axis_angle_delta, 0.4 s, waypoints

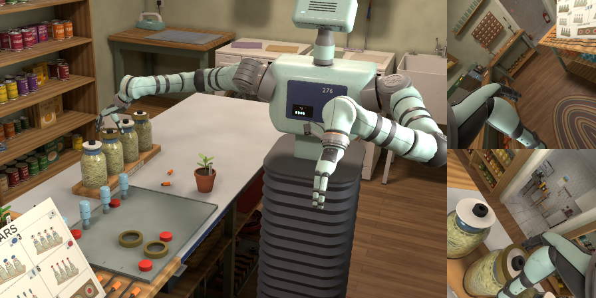R 85 -758 192, -6 0 -100, 13 -99 -1, 81, tips 12 -9 104, 18 89 104, 3 89 106. L 554 109 323, 0 0 -100, -100 0 0, 81, tips 13 10 103, 18 -89 104, 3 -90 105. Base. Camera 1678 261 901, -87 -31 -39, -34 94 2

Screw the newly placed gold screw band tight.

right position: -0.2 0.0 -0.1; rotation: -0.01 -0.01 1.00 46.9; thumb: 0.0 -0.1 0.0; index: 0.0 0.0 0.0; middle: 0.0 0.0 0.0
left position: 0.1 0.0 -0.1
base: 0.0 0.0 0.0
